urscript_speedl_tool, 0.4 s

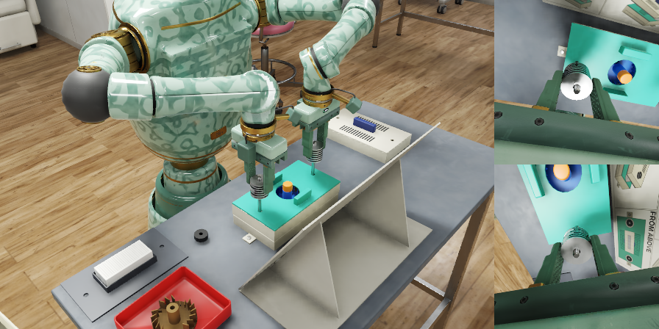R 10 592 766, 0 100 1, 71 0 -71, 39. L 140 595 897, 0 100 0, -71 0 -70, 39. Base. Camera 1536, -2 58 81, 100 3 0

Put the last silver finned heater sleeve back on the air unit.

speedl(in_tool([-0.001, 0.002, 0.107, 0.00, 0.00, 0.00]), a=5) # right
rq_move(188) # right
speedl(in_tool([-0.002, 0.000, 0.103, 0.00, 0.00, 0.00]), a=5) # left
rq_move(188) # left
set_base([0.000, 0.000, 0.000])
